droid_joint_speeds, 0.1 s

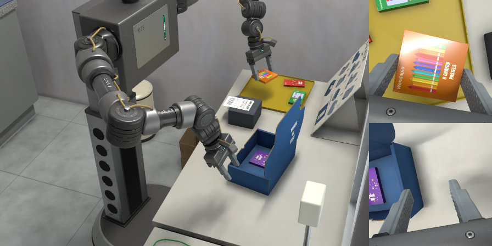R joints 85 41 -98 108 -58 -20 -26, 563 -206 145, 34 24 -91, -1 -97 -26, 50. L joints 83 86 -109 127 -47 -22 -76, 387 454 115, 36 -11 -93, -29 -96 0, 85. Torso joints 817. Base. Camera 1109 -1316 1252, -44 67 -59, 85 52 -4

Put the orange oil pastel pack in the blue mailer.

[-0.01, -0.01, 0.00, -0.04, 0.01, 0.02, -0.02, 0.54, -0.06, -0.93, 0.09, 0.18, -0.39, -0.56, 1.46, 0.27, 0.000, 0.000, 0.000, 0.00]
